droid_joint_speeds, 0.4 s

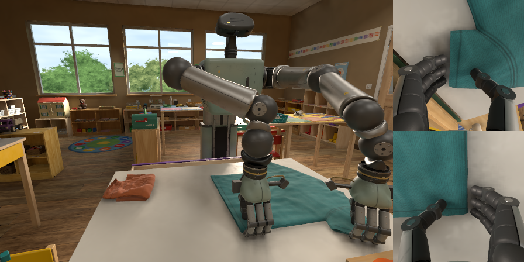R joints 92 15 -114 68 -70 11 143, 616 -130 799, -3 0 -100, 100 1 -3, 42, tips 0 -31 145, 23 29 146, 0 29 146, -23 29 147. L joints 91 1 -131 37 -65 32 101, 690 149 799, -2 2 -100, -85 53 3, 42, tips 0 31 145, 23 -29 146, 0 -29 146, -23 -29 147. Torso joints 691. Base. Camera 1040 -358 1167, -96 18 -23, 18 98 0

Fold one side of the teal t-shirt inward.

[-0.01, -0.01, -0.01, -0.03, 0.01, 0.00, -0.01, 0.67, 0.000, 0.000, 0.000, 0.000, 0.000, 0.000, 0.000, 0.000, 0.000, 0.000, 0.000, 0.000, -0.02, -0.01, -0.01, -0.03, 0.01, 0.01, -0.01, 0.67, 0.000, 0.000, 0.000, 0.000, 0.000, 0.000, 0.000, 0.003, 0.000, 0.000, 0.003, 0.000, -0.001, 0.000, 0.000, 0.000]
